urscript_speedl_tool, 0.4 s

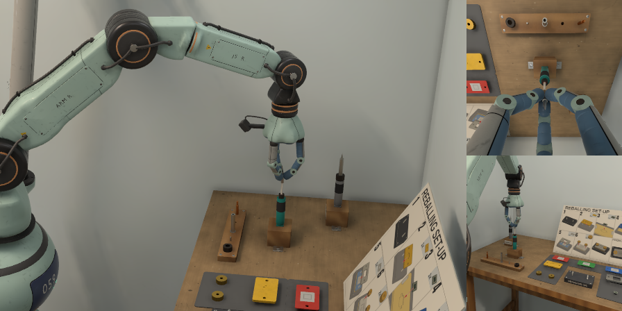R 127 713 1474, 1 100 -1, 61 0 80, 3, tips 0 -9 147, 8 5 147, -9 6 146. Base. Camera 1696, 1 41 91, 100 -2 0

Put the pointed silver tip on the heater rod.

speedl(in_tool([-0.001, -0.002, 0.023, 0.00, 0.00, 0.00]), a=5)
rq_move(255)
set_thumb([0.000, 0.000, 0.000])
set_index([0.000, 0.000, 0.000])
set_middle([0.000, 0.000, 0.000])
set_base([0.000, 0.000, 0.000])
